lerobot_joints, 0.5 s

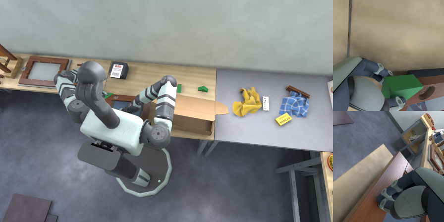R joints 91 -6 50 114 13 19 -89, 219 128 70, -1 1 -100, -21 98 1, 0, tips 12 37 103, 18 41 105, 4 38 104, -9 36 47. L joints 70 59 59 63 49 -62 -9, 343 325 48, -27 -96 -1, 0 -1 100, 22, tips 13 -21 104, 20 -55 105, 5 -55 104, -8 -36 47. Torso joints 781. Base. Camera -151 -365 1397, 35 16 -92, 33 -94 -4
{"right_j1.pos": 91.1, "right_j2.pos": -6.0, "right_j3.pos": 49.7, "right_j4.pos": 114.4, "right_j5.pos": 12.6, "right_j6.pos": 19.0, "right_j7.pos": -88.7, "right_grip.pos": 0, "right_thumb_x.pos": 12.0, "right_thumb_y.pos": 36.9, "right_thumb_z.pos": 103.3, "right_index_x.pos": 17.9, "right_index_y.pos": 40.6, "right_index_z.pos": 104.6, "right_middle_x.pos": 4.4, "right_middle_y.pos": 38.4, "right_middle_z.pos": 103.7, "right_ring_x.pos": -8.7, "right_ring_y.pos": 36.1, "right_ring_z.pos": 47.4, "left_j1.pos": 69.6, "left_j2.pos": 59.3, "left_j3.pos": 59.4, "left_j4.pos": 63.5, "left_j5.pos": 48.6, "left_j6.pos": -61.6, "left_j7.pos": -8.8, "left_grip.pos": 27, "left_thumb_x.pos": 13.3, "left_thumb_y.pos": -20.9, "left_thumb_z.pos": 104.1, "left_index_x.pos": 19.5, "left_index_y.pos": -55.3, "left_index_z.pos": 105.2, "left_middle_x.pos": 5.2, "left_middle_y.pos": -55.4, "left_middle_z.pos": 104.3, "left_ring_x.pos": -8.2, "left_ring_y.pos": -35.8, "left_ring_z.pos": 47.2, "t1.pos": 780.8, "forward.pos": 0.0, "left.pos": 0.0, "turn_left.pos": 0.0}

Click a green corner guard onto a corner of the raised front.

{"right_j1.pos": 89.8, "right_j2.pos": -6.4, "right_j3.pos": 48.8, "right_j4.pos": 112.8, "right_j5.pos": 12.0, "right_j6.pos": 19.0, "right_j7.pos": -89.8, "right_grip.pos": 0, "right_thumb_x.pos": 14.6, "right_thumb_y.pos": 55.0, "right_thumb_z.pos": 94.8, "right_index_x.pos": 16.5, "right_index_y.pos": 31.4, "right_index_z.pos": 100.2, "right_middle_x.pos": 4.1, "right_middle_y.pos": 31.9, "right_middle_z.pos": 99.1, "right_ring_x.pos": -8.7, "right_ring_y.pos": 35.7, "right_ring_z.pos": 47.7, "left_j1.pos": 70.0, "left_j2.pos": 57.4, "left_j3.pos": 57.4, "left_j4.pos": 60.8, "left_j5.pos": 48.8, "left_j6.pos": -64.3, "left_j7.pos": -9.7, "left_grip.pos": 30, "left_thumb_x.pos": 13.7, "left_thumb_y.pos": -20.1, "left_thumb_z.pos": 104.1, "left_index_x.pos": 19.3, "left_index_y.pos": -56.0, "left_index_z.pos": 105.3, "left_middle_x.pos": 4.9, "left_middle_y.pos": -56.7, "left_middle_z.pos": 104.7, "left_ring_x.pos": -8.2, "left_ring_y.pos": -35.8, "left_ring_z.pos": 47.3, "t1.pos": 780.1, "forward.pos": 0.0, "left.pos": -0.2, "turn_left.pos": 0.0}
